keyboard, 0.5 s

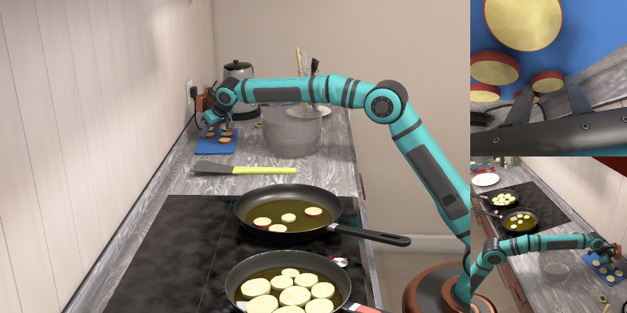R -136 694 2023, -40 81 42, -73 0 -69, 46. Camera 717, -2 37 93, 100 5 0

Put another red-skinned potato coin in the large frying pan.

> d3 r50 s15 q1 x1
